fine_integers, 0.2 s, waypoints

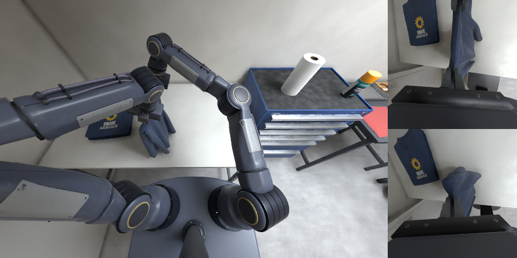R 503 193 1163, -5 35 -93, -3 -94 -35, 7. L 359 198 1163, 19 34 -92, -3 -94 -35, 7. Base. Head 0 57. Camera 43 1 1588, 54 0 -84, 0 -100 0
50259,19257,116341,-27812,279,726,734,35872,19795,116300,-27773,902,-2605,657,0,0,0,0,9992

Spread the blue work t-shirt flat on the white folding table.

50259,21257,119841,-27559,270,737,814,35872,21795,119800,-27841,890,-2578,711,-18,-68,-5,-2,9988
